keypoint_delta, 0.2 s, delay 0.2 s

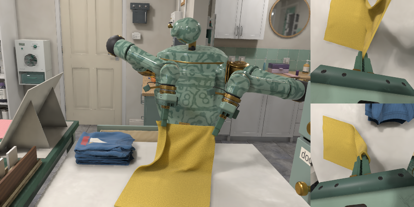R 45 362 1021, -9 97 -22, -29 19 94, 3. L 242 368 957, -38 92 -14, 16 22 96, 3. Base. Camera 1346, 1 26 96, 100 -3 0

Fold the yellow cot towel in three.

R511534523507507525506503516 L512534525503502516504508524 B500500500
